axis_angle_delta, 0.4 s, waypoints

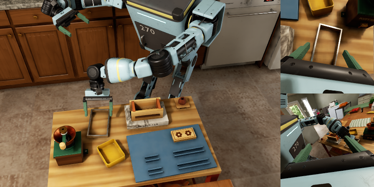R 403 -264 350, 4 98 -20, 99 -7 -13, 110. L 594 -5 59, 41 30 -86, 59 -81 0, 109. Base. Camera 1190 671 1081, -57 -41 -71, -58 82 0

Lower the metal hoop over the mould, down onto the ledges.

right position: 0.0 0.0 0.0
left position: 0.0 -0.1 -0.4; rotation: -0.50 -0.63 -0.59 0.4; gripper: 11.0
base: 0.0 0.0 0.0
